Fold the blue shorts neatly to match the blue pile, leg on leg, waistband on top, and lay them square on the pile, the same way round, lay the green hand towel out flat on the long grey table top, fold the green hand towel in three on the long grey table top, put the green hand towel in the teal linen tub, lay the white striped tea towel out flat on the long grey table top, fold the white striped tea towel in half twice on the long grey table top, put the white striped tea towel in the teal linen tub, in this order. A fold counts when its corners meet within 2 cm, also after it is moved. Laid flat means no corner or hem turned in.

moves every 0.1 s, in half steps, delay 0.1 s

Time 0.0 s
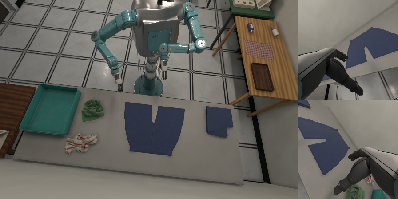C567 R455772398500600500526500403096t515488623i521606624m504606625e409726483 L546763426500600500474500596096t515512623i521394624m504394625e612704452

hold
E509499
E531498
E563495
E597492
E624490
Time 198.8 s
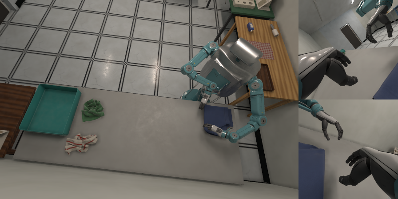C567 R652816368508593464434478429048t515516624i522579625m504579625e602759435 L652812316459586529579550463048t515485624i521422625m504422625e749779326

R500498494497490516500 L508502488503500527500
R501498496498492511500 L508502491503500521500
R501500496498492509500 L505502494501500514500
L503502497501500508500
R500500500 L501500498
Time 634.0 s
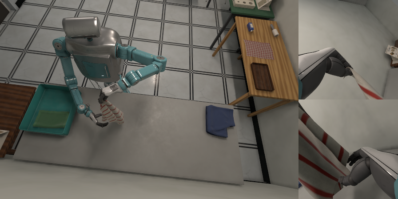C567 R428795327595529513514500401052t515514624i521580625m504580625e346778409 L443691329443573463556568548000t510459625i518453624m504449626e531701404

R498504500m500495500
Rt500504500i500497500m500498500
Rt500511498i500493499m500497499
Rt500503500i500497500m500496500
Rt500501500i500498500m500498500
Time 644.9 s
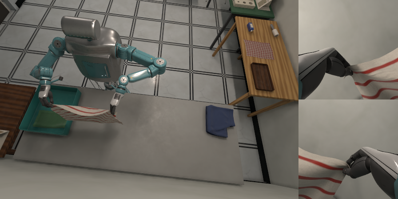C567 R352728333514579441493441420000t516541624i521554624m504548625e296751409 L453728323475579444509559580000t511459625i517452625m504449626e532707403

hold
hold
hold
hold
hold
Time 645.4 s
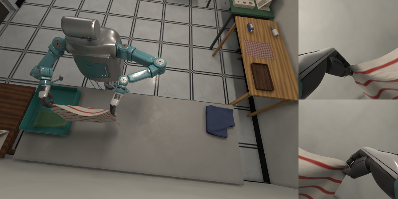C567 R352728333514579441493441420000t516541624i521554624m504548625e296751409 L453728323475579444509559580000t511459625i517452625m504449626e532707403

hold
hold
hold
hold
hold
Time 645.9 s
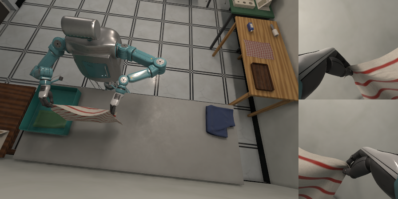C567 R352728333514579441493441420000t516541624i521554624m504548625e296751409 L453728323475579444509559580000t511459625i517452625m504449626e532707403

hold
hold
hold
hold
hold
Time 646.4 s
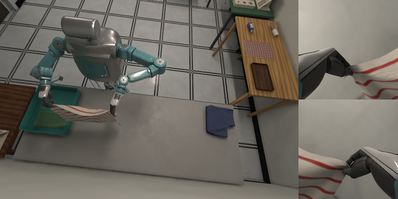C567 R352728333514579441493441420000t516541624i521554624m504548625e296751409 L453728323475579444509559580000t511459625i517452625m504449626e532707403

hold
hold
hold
hold
hold
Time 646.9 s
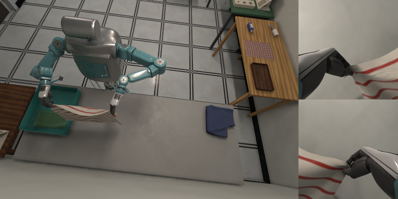C567 R352728333514579441493441420000t516541624i521554624m504548625e296751409 L453728323475579444509559580000t511459625i517452625m504449626e532707403

hold
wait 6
B499501500
B495504500
B488508500
B481513500
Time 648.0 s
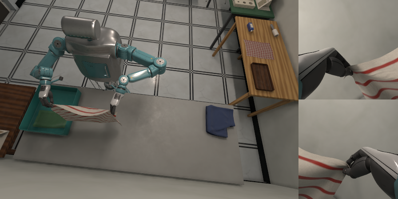C567 R352729333514579441493441420000t516541624i521554624m504548625e297751410 L453728323475579444509559580000t511459625i517452625m504449626e533707404

B474518500
B468523500
B463526500
B458529499
B454532499
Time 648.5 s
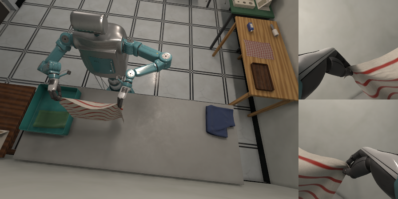C567 R364729347514579441493441420000t516541624i521554624m504548625e308751423 L465728337475579444509559580000t511459625i517452625m504449626e545707418

B450535500
B447538500
B444539500
B443540500
B442541500
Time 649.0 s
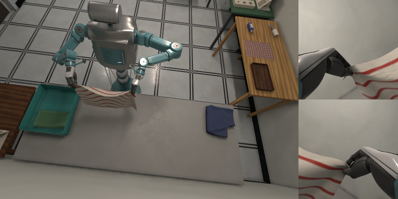C567 R386729373514579441493441420000t516541624i521554624m504548625e330751449 L487728363475579444509559580000t511459625i517452625m504449626e567707443

R498500500 B442541499
B443540499
B445538500
B448537500
B451535500
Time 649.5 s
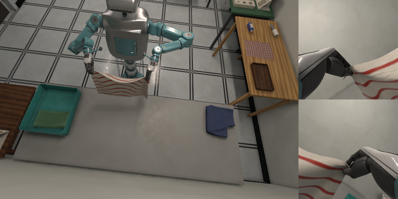C567 R411728402514579441493441420000t516541624i521554624m504548625e355751478 L512728392475579444509560580000t511459625i517452625m504449626e592707472

B454532499
B458529500
B464525500
B470521500
B476517500
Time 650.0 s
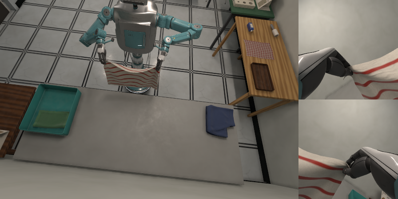C567 R430728424514579440493441420000t516541624i521554624m504548625e374751501 L531728414475579444509560580000t511459625i517452625m504449626e611707494

B482513500
B488508500
hold
hold
hold
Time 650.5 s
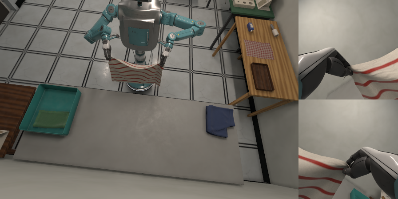C567 R437728432514579440493441420000t516541624i521554624m504548625e381751509 L538728422475579444509560580000t511459625i517452625m504449626e618707502

hold
hold
hold
hold
hold
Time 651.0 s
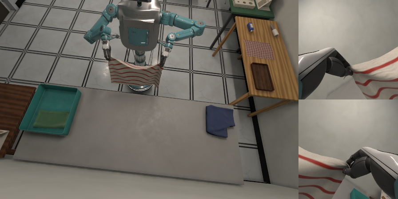C567 R437728432514579441492441420000t516541624i521554624m504548625e381751508 L538728422475579444509560580000t511459625i517452625m504449626e618707502

hold
hold
hold
hold
hold
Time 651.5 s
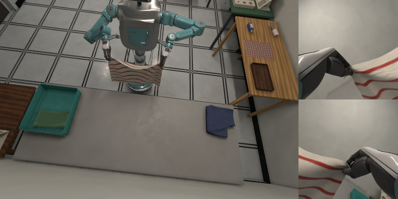C567 R437728432514579441492441420000t516541624i521554624m504548625e381751508 L538728422475579444509560580000t511459625i517452625m504449626e618707502

hold
hold
hold
hold
hold
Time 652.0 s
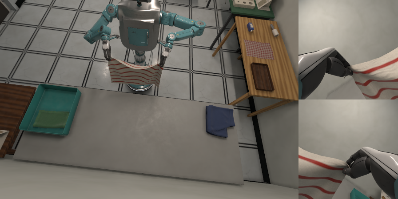C567 R437728432514579441492441420000t516541624i521554624m504548625e381751508 L538728422475579444509559580000t511459625i517452625m504449626e618707502

hold
hold
hold
hold
hold
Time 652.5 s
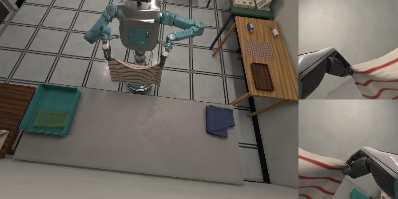C567 R437729432514579441492441420000t516541624i521554624m504548625e381751508 L538728422475579444509559580000t511459625i517452625m504449626e618707502

hold
hold
hold
hold
hold
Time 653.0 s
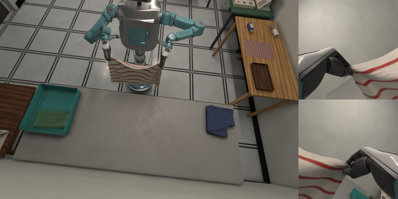C567 R437729432514579441492441420000t516541624i521554624m504548625e381751508 L538728422475579444509559580000t511459625i517452625m504449626e618707502

hold
hold
hold
hold
hold
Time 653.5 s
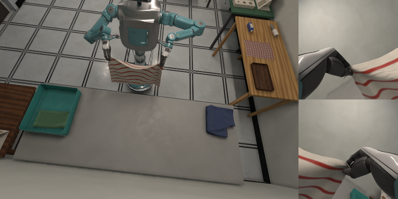C567 R437729432514579441492441420000t516541624i521554624m504548625e381751508 L538728422475579444509559580000t511459625i517452625m504449626e618707502

hold
hold
hold
hold
hold
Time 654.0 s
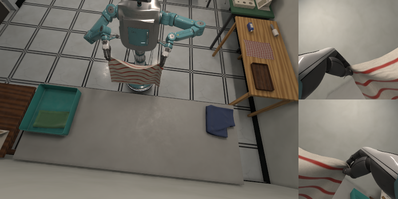C567 R437729432514579441492441420000t516541624i521554624m504548625e381751508 L538728422475579444509559580000t511459625i517452625m504449626e618707502

hold
hold
R496510504506500499500 L498510504506498499500
R495520507512502499500 L499520506512498499500
R491530511516504498500 L497530510518498498500
R489538513520504498500 L497538512520496500500
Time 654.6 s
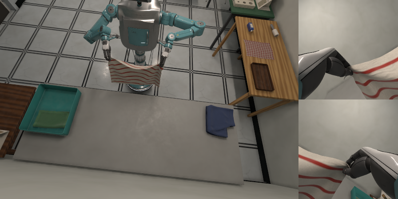C567 R436730432514581443492443418000t516541624i521554624m504548625e381751509 L538730422476581446508557582000t511459625i517452625m504449626e617707501

R487546515524504498500 L495548515524496500500
R490552517526504497500 L496552517526496497500
R492554517524504500500 L498554516526496495500
R494554517524502500500 L500556516524498496500
R498556516522500500500 L500556516522500496500
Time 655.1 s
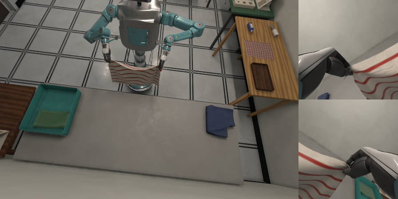C567 R433743437514591461488462408000t516541624i521554624m504548625e380752511 L537743427479591464506538592000t511459625i517452625m504449626e616707498

R502554516522498502500 L500554518522500496500e493500491
R502554518522498502500 L500554518522502494500e491498489
R502554520520500502500 L502554518520502494500e493502491
R502556518518500502500 L502556518518500494500
R503556514516498500500 L501556514516500496500
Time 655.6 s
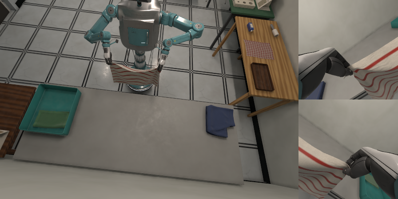C567 R433757442513597478489480403000t516541624i521554624m504548625e380755514 L537757432483597481508520598000t511459625i517451625m504449626e614708496

R501558508512498501500 L501558508512502497500
R500560502508500501500 L500558502508502497500
R499560494504500500500 L500558496506500499500
R499558490504500500500 L499558490
R498556484 L498558484502500500500e488516483
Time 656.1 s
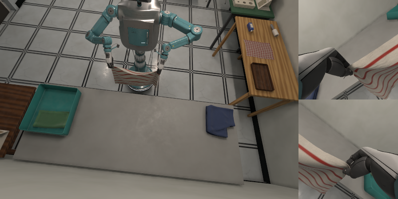C567 R434772445513599489489491401000t516541624i521554624m504548625e380760518 L537772435486599492510509599000t510459625i517451625m504449626e612713493

R498556480502500500500 L498556480502500500500e486514481
R498550478 L498550478e484516481
R498544478 L498544478
R498534482500500500500 L498534480
R499526486 L500524484
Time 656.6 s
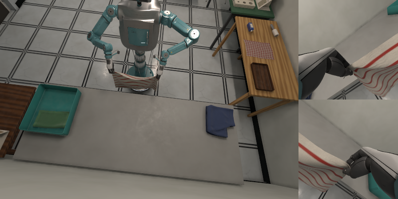C567 R433787440513599491489493401000t516541624i521554624m504548625e383763521 L537787429486599494509507599000t510459625i517451625m504449626e608718488

R499514492 L499512492
L500504498
hold
hold
hold
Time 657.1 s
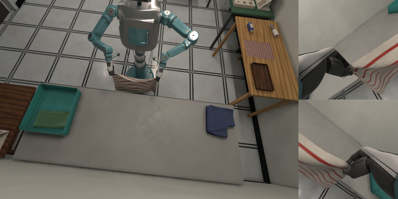C567 R433791438513599492489493401000t516541624i521554624m504548625e384765521 L537791427485599494509508599000t510459625i517451625m504449626e607719487

hold
hold
L500498498
hold
hold
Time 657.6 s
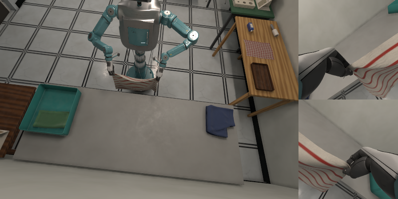C567 R433791438513599492489493401000t516541624i521554624m504548625e384765521 L537791427485599494509507599000t510459625i517451625m504449626e607719487

hold
E500502
E500516
E500538
E500553
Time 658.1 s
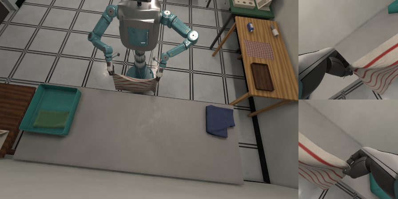C567 R433791438513599492489493401000t516541624i521554624m504548625e384765521 L537791427485599494509507599000t510459625i517451625m504449626e607719487

E500548
hold
hold
hold
hold
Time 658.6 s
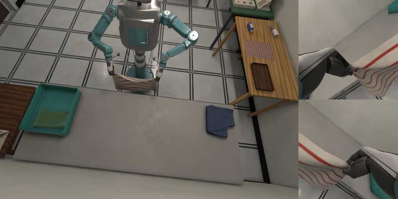C567 R433791438513599492489493401000t516541624i521554624m504548625e384765521 L537791427485599494509507599000t510459625i517451625m504449626e607719487

hold
hold
hold
hold
hold
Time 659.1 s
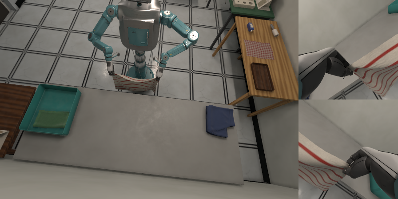C567 R433791438513599492489493401000t516541624i521554624m504548625e384765521 L537791427485599494509507599000t510459625i517451625m504449626e607719487

hold
hold
hold
hold
hold
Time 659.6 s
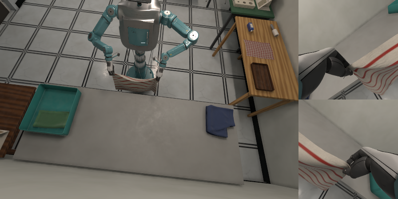C567 R433791438513599492489493401000t516541624i521554624m504548625e384765521 L537791427485599494509507599000t510459625i517451625m504449626e607719487

hold
hold
hold
hold
hold
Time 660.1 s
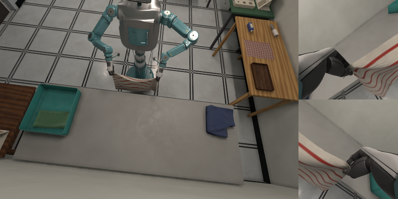C567 R433791438513599492489493401000t516541624i521554624m504548625e384765521 L537791427485599494509507599000t510459625i517451625m504449626e607719487

hold
hold
hold
hold
hold
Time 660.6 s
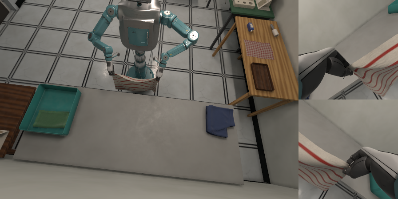C567 R433791438513599492489493401000t516541624i521554624m504548625e384765521 L537791427485599494509507599000t510459625i517451625m504449626e607719487

hold
hold
hold
hold
hold
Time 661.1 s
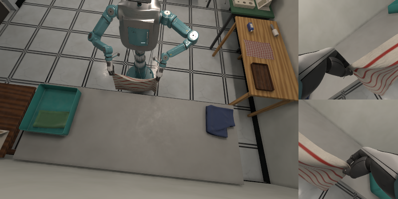C567 R433791438513599492489493401000t516541624i521554624m504548625e384765521 L537791427485599494509507599000t510459625i517451625m504449626e607719487

hold
hold
hold
hold
hold
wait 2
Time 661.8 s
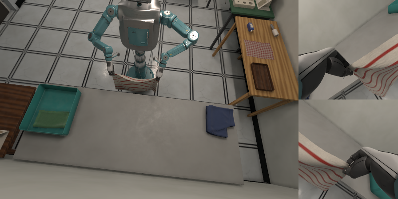C567 R433791438513599492489493401000t516541624i521554624m504548625e384765521 L537791427485599494509507599000t510459625i517451625m504449626e607719487

hold
hold
hold
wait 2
L500502500
R500506498e500508498 L500508500502500500500e504522504
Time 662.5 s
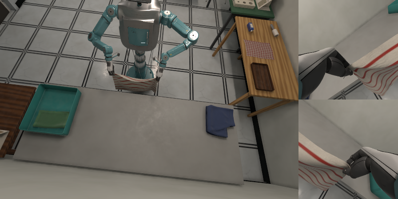C567 R433791438513599492489493401000t516541624i521554624m504548625e384765521 L537791427485599494509507599000t510459625i517451625m504449626e607719487

R500520498e504528500 L500520500e509552509
R500536498e508548501 L502536500e511576511
R500546500e510558503 L500546500e509584511
R500554500e511562505 L500556500e505586510
R500550500e508558503 L500550500e505576508
